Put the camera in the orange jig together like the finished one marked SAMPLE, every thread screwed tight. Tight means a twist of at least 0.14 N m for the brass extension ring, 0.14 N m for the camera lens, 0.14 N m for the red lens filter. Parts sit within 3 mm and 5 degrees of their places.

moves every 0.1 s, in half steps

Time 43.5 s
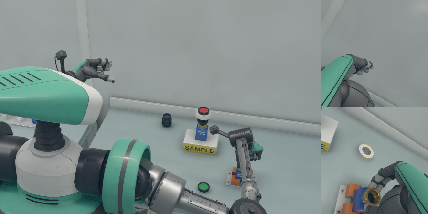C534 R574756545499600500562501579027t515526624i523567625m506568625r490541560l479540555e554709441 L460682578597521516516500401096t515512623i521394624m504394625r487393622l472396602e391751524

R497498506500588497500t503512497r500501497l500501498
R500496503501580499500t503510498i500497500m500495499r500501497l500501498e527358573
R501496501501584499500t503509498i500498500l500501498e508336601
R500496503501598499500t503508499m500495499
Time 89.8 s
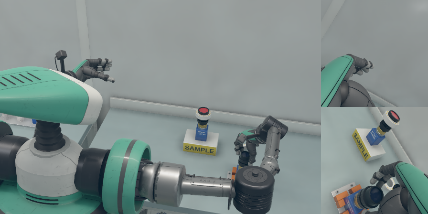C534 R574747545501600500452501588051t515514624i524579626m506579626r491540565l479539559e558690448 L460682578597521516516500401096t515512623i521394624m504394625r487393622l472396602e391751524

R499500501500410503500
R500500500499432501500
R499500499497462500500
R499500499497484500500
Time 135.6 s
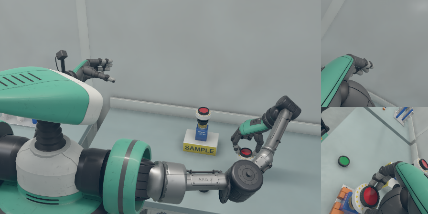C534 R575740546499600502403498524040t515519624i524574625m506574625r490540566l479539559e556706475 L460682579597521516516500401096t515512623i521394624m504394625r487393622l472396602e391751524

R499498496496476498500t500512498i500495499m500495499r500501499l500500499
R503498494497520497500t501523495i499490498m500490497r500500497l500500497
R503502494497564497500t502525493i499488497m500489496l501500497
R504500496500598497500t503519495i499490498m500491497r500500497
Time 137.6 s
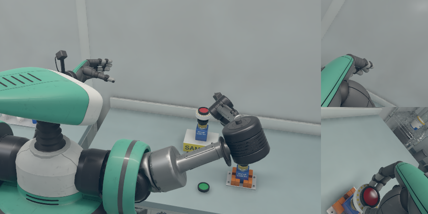C534 R574740545500600500600500506037t515521624i523573626m507573626r490541561l479540555e552660464 L460682578597521516516500401096t515512623i521394624m504394625r487393622l472396602e391751524

R494500503500544500500t500501500i500499500m500499500
R499500499499498501500t499499500i500501500r500500499
R502500493499456501500t499498500i500501500m500498499r500500499
R505498493499418501500t499498500i500502500m500499499e522534409
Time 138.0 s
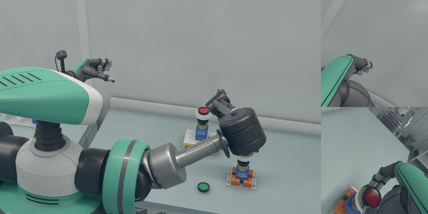C534 R574740545500600499600500500039t515520624i524573626m506574626r490541561l479540555e552660466 L460682579597521516516500401096t515512623i521394624m504394625r487393622l472396602e391751524

R503500494499396501500t500497500i500503500m500501500e513528396
R502500496497388500500t500497500i500504500m500503500e498506407
R502500496497390500500t500495500i500506500m500506500r500500502l500500501
R503498497500404500500i500504500l500500502
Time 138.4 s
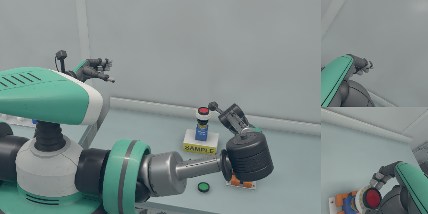C534 R573740545500600499580501561044t515517624i524577626m507576625r490541561l479540555e552663448 L460682578597521516516500401096t515512623i521394624m504394625r487393622l472396602e391751524

R504500496500416500500i500502500m500502500r500499503l500499502
R506498497500424500500r500500502l500500502
R506498497499424501500r500500502l500500502e509534483
R506500497499426501500r500500502
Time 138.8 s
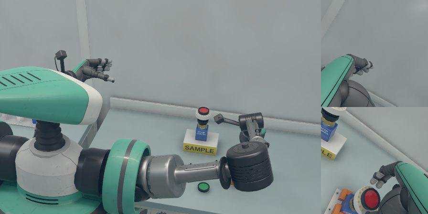C534 R574740545500600500526500596051t515514624i524580626m507579625r490541565l478539558e552666442 L460682578597521516516500401096t515512623i521394624m504394625r487393622l472396602e391751524

R503502497499424501500
R500500500500412500500
R500500500500398500500
R501500501499388501500
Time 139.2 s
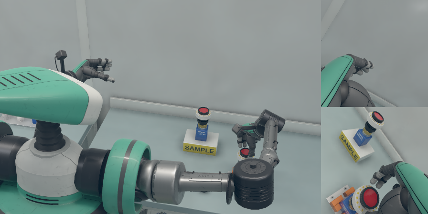C534 R574739545501600500467500595051t515514624i524580626m507579625r490540566l478539559e557682445 L460682578597521516516500401096t515512623i521394624m504394625r487393622l472396602e391751524

R501502499497384500500t500501500i500499500m500499500
R503506497496382501500t500505500i500495500m500495500
R500506497496382501500i500495500m500495500
R496502501496398501500t500505500i500494500m500495500
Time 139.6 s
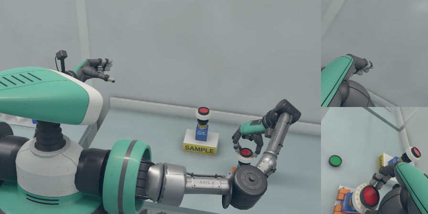C534 R575740546500600502409499542043t515517624i524576626m506575625r490540566l478539559e557705468 L460682578597521516516500401096t515512623i521394624m504394625r487393622l472396602e391751524

R496498498497426500500t500504500m500497500e482496587
R499498496496458498500t501505499i500497499m500497499
R503498494497482497500t501514497i499493498m500494498r500500497l501500498
Rt501517496i499491498m500493498
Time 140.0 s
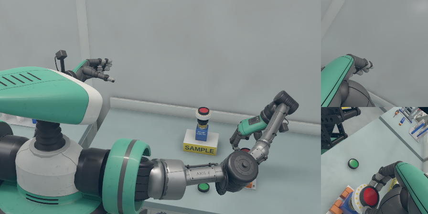C534 R574739546500600501400500506036t515521624i524572625m506571625r490540565l479539559e554704481 L460682578597521516516500401096t515512623i521394624m504394625r487393622l472396602e391751524

R501500499t501515497r500500497l501501497
Ri499491498m499493498r500500497
R499500499500506500500t501512498i499492499m499494499r500500497l500500498
R500500497500524500500t501511498i500493499m500496499r500500497l500500498
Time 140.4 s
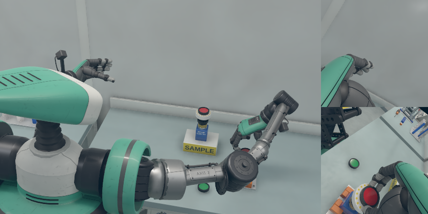C534 R575739546500600501400500507034t515522624i523572625m506570624r490540562l479540556e554704480 L460682578597521516516500401096t515512623i521394624m504394625r487393622l472396602e391751524

R503500497499548499500t501506499i500496500m500499500r500500497l500500498
R503500497499580499500t501505500i500497500l500501498e521484402
R503498497501606499500t502504500m500499500r500501499
R500496497501618499500t502503500i499497500
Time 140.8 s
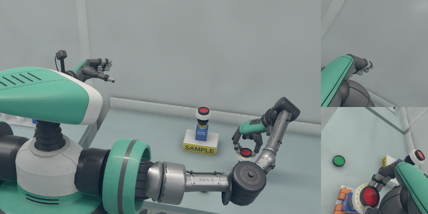C534 R575740546501600500416501554036t514521624i524572626m506571625r490540558l478541553e558701463 L460682579597521516516500401096t515512623i521394624m504394625r487393622l472396602e391751524

R499496499503620497500t502502500m500499500l500500501
R497498500504622499500t502501500i499498500r500501501
R497498500504616499500m500499500r500500502l501499502
R497498500504600499500t501501500r500500503l501499502
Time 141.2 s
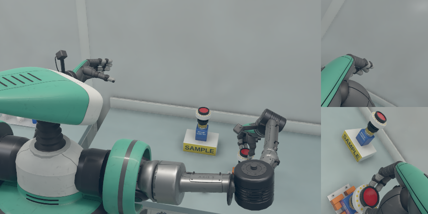C534 R575740545501600499482501598037t515520625i523572626m506571625r490541560l479540554e556678443 L460682578597521516516500401096t515512623i521394624m504394625r487393622l472396602e391751524

R499498501504584499500m500500499r500499503l500499502e473406492
R497496503504578499500i500499499l500500502
R494498503503574500500t501501500r500500502l500500502
R493498504503574500500m500500501e486458526
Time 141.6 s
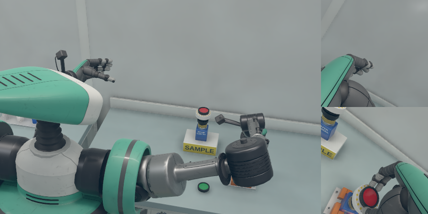C534 R574740544500600499537501593038t514519625i523572625m506572624r490541563l479540557e551660444 L460682578597521516516500401096t515512623i521394624m504394625r487393622l472396602e391751524

R496498504503576500500t502505499i500498500m500498500e500492521
R498498504501590499500t501510498i500495499m500495499r500500498l500500498
R498500504501606499500t501508498r500500497e514514557
R497500506501618499500t501507499l501501498
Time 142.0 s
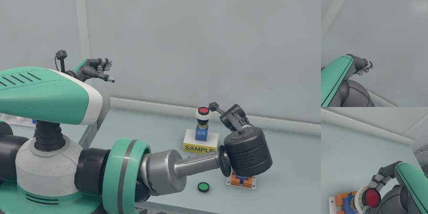C534 R574740545499600499584501555035t515521624i524570625m506573625r491541562l478540556e552660451 L460682578597521516516500401096t515512623i521394624m504394625r487393622l472396602e391751524

R496498504501618499500t501506499i500498500r499500497l501501498
R494500505501598499500m500494499l500501498
R494500505501570499500t501506499m500495499
R496500501500526500500t501502500i500499500m500498500r501500500l501500500
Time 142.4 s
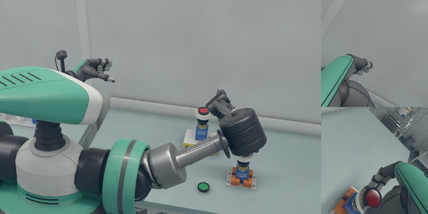C534 R574740546501600500600499490035t514521624i524570625m506573625r490541559l478541554e551659469 L460682579597521516516500401096t515512623i521394624m504394625r487393622l472396602e391751524

R499500499499482501500t501499500i500500499m500499500r501500502l501500501
R503500494497438503500t501498500i500501499m500500499
R505500493497408503500t500497500i500502500m500501499r500500501l500500501e519530399
R503498492499392501500t500497500i500503501m500502500e504516398
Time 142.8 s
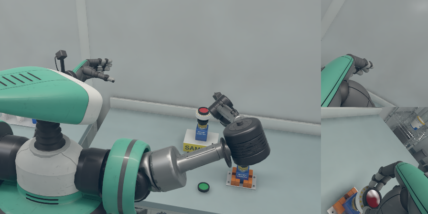C534 R574740545500600499597501523038t515519624i524571624m506574625r491541561l479541555e553663459 L460682579597521516516500401096t515512623i521394624m504394625r487393622l472396602e391751524

R502498493500386500500t500495500i500505500m500504500e490494412
R502498496499396499500i500506500m500505500r499500502l500500502
R503498497499410499500i500505500m500503500r499500504
R504500499499422501500
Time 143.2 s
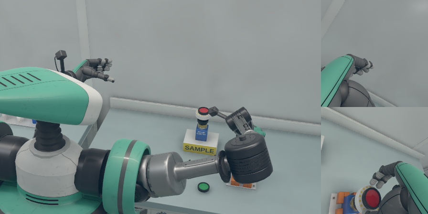C534 R573740545500600499557500582049t515515624i524577625m506579625r490541563l479541556e551662445 L459682578597521516516500401096t515512623i521394624m504394625r487393622l472396602e391751524

R506500497499426501500i500502500r500500502l500500502
R506500497499428501500r500500502e513544485
R503500497500428500500l500499501
R501500499500424500500l500499501
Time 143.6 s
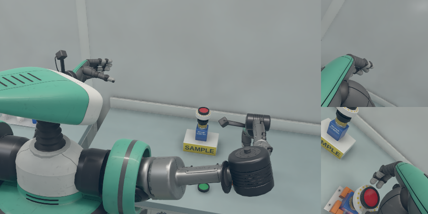C534 R574740545500600500511500599050t515514624i524579625m506579625r490541566l478540558e553670442 L460682578597521516516500401096t515512623i521394624m504394625r487393622l472396602e391751524

R500500500499412501500
R501500501499398501500
R501502501499388501500
R503504497499382501500t500502500i500498500m500498500l501499501
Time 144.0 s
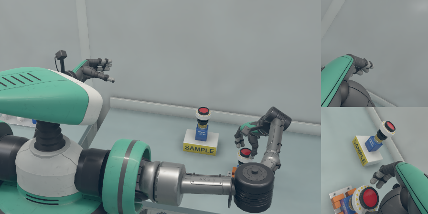C534 R574739545500600501447499584050t515514624i524579625m506579625r490541566l478540559e558690449 L460682578597521516516500401096t515512623i521394624m504394625r487393622l472396602e391751524

R502506496497380500500t500505500i500495500m500495500
R499504499497382500500
R496500501496404501500t500504500i500496500m500495500
R497498500494434500500t500504500i500496500e482492581
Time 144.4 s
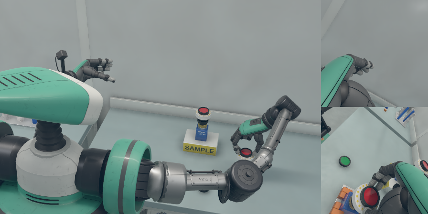C534 R575740546499600502403499523041t515519624i524574625m506574625r490541566l479539560e555706475 L460682579597521516516500401096t515512623i521394624m504394625r487393622l472396602e391751524

R500500497496480498500t501507499i499497500m500497499r500500499l500500499
R503500494497524497500t501519496i499493499m500493498r500500497l500500498
R503500494499566499500t502522495i499490498m500491497l501500497
R503498494500592497500i499488497m500490497r500500497
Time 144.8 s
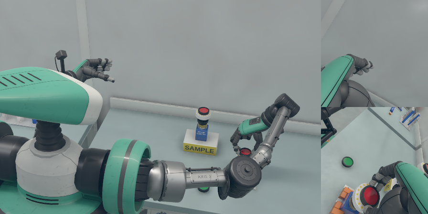C534 R575740546500600500405500530034t514523624i524573625m506571624r490540564l479539558e556705473 L460682579597521516516500401096t515512623i521394624m504394625r487393622l472396602e391751524

R502498496500606497500t503516497i499489498m500491498r500500497l501501497
R499496499501610499500t503513497i499492499m500493499r500500497
R499496499501612499500t503511498i499494499m500495499r500500497l500500498e496376392
R499496499501610499500t503508498i499496499m500497499r500501497l500500498
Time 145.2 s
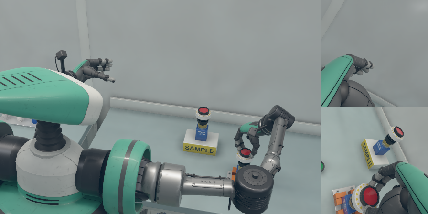C534 R575740545500600500442501581034t514522624i524572625m506570625r490540561l479540555e558689449 L460682578597521516516500401096t515512623i521394624m504394625r487393622l472396602e391751524

R499496499504604499500t502505499i499497499m500498499l500500498
R499498499504596499500t502504500i499498500m500499500l500501499e474402469
R497496500503588497500i499497500r500501500e472398496
R497496503501580499500t502506499i500496500m500498500l500501500
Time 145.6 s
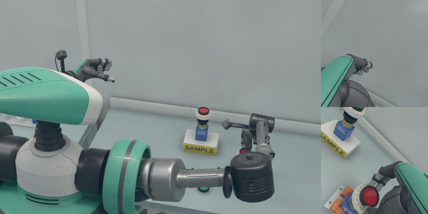C534 R575740544500600499515501599036t515521625i524573625m507571625r490541558l479540553e553669442 L460682578597521516516500401096t515512623i521394624m504394625r487393622l472396602e391751524

R493496507503576497500t501505499i500497499
R493498504501580499500t502509498i500495499m499496499e490464525
R493498504501592499500t502514497i499493499m499494498r499501499l500501499e504500529
R497496506504602499500t503517496i499492498m500493497r499501498e517524539
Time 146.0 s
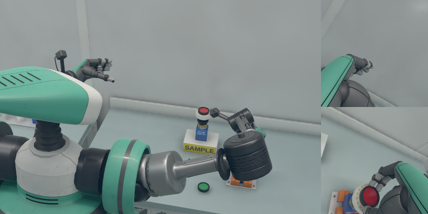C534 R573740545499600499566502575035t515522624i524572625m506570625r490542558l478541553e551661447 L460682578597521516516500401096t515512623i521394624m504394625r487393622l472396602e391751524

R498498507503608497500i499491498l500501499e516520564
R497496506501610499500t503517496i499491498m500493498l500500499
R495498507501610499500r500500499
R493498507501598499500
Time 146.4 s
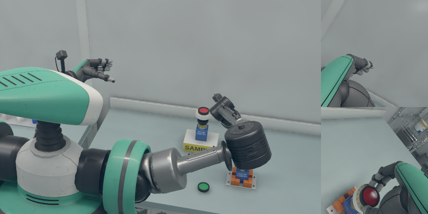C534 R574740545499600500598501519034t514522624i524572625m506570624r489543557l478542552e553662462 L460682578596521516516500401096t515512623i521394624m504394625r487393622l472396602e391751524

R493500507501576499500
R494500505500542500500t503509498i499495499m500495499
R497498503500498500500t501501500i500499500m500499500
R499498501499456501500t501499500i500501500m500501500
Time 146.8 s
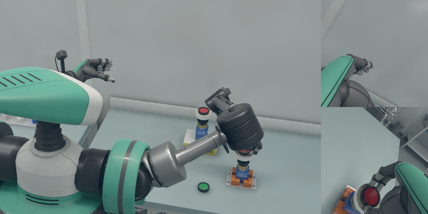C534 R574740545501600499597499478035t513522624i524573625m506571625r490543556l478542551e551660472 L460682578597521516516500401096t515512623i521394624m504394625r487393622l472396602e391751524

R503498497499422501500t501498500i500501500
R503498497499402501500t501498500i500501500m500501500e524542393
R503500497500398500500t500497500i500502500m500502500e510526399
R500500497500400500500t500494500i500505500m500506500r500498502l500500501e494498419
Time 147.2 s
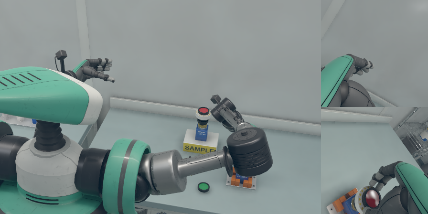C534 R574740545500600500593500538040t514519624i524575625m506574625r490543556l478542551e554666454 L460682578597521516516500401096t515512623i521394624m504394625r487393622l472396602e391751524

R500500497497404500500m501507500r500498506l501497503
R500498497497406500500t501497500l501498505
R504498496500414500500m500501500l501499503
R507498496500420500500r500500502l500500502
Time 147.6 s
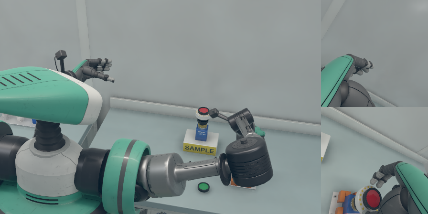C534 R573740545500600499551501586050t515514624i524579625m506580625r490540562l478539556e552663444 L459682579597521516516500401096t515512623i521394624m504394625r487393622l472396602e391751524

R507498496500426500500r500500502l500500502e511546476
R506500497499422501500r500500502e520574487
R501500499499416501500r500500502l501500502
R501500501499408501500r500500502
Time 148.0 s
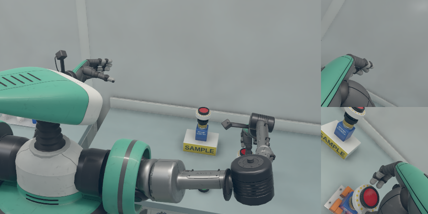C534 R574740545500600500499500600050t515514624i524579625m506580625r490540564l478539558e555675441 L460682578597521516516500401096t515512623i521394624m504394625r487393622l472396602e391751524

R500502500499400501500l501500502
R500502500499394501500
R501502499499392501500l500500501
R501502499499404501500
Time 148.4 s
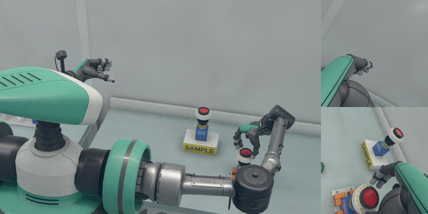C534 R574739545500600501434499575050t515514624i524579625m506580625r490540566l479539560e559694453 L460682578597521516516500401096t515512623i521394624m504394625r487393622l472396602e391751524

R499502499497424500500
R499500499497452500500
Re496506528
hold
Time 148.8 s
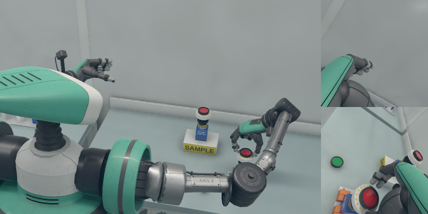C534 R574739546499600501411499546050t515514624i524579625m506580625r490540566l479539560e557703467 L460682579597521516516500401096t515512623i521394624m504394625r487393622l472396602e391751524

R502500496499500499500
R501502499499500499500
hold
hold
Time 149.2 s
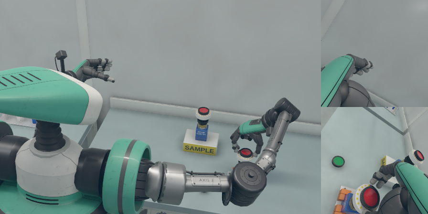C534 R574740546500600500411500545050t515514624i524579625m506580625r490540566l479539560e557703467 L460682578597521516516500401096t515512623i521394624m504394625r487393622l472396602e391751524

Rt500503500i500497500m500498500
R501498499t500505500i500495500m500492500
Ri500495500m500490500
Rt500504500i500495500m500496500
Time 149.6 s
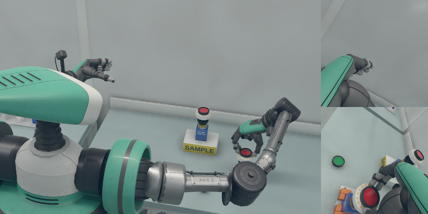C534 R575740546500600500411500546042t515518624i524575625m506574625r490540566l479539560e557703467 L460682578597521516516500401096t515512623i521394624m504394625r487393622l472396602e391751524

Rt500504500i500495500m500497500
Ri500499500m500501500
Rt500505499i499497499m500497499
Rt502519496i498490498m500491497r500500498l500500498
Rt503532490i498483496m500484495r500500497l501500497
Rt503534488i498481495m500484494
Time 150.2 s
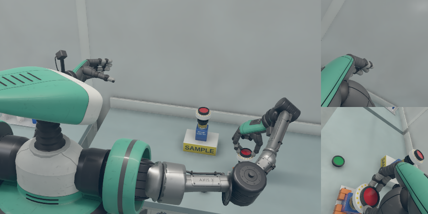C534 R575740546500600500411500546034t515522624i524572625m506570625r490540565l478539559e557703467 L460682578597521516516500401096t515512623i521394624m504394625r487393622l472396602e391751524

Ri498481495m500484494r500500497l501501497
Rt503530490i498482495m499485495r500500497
Rt502527492i498485497m499487496l500500498
Rt502523494i498487497m500489497r500501497l500500498
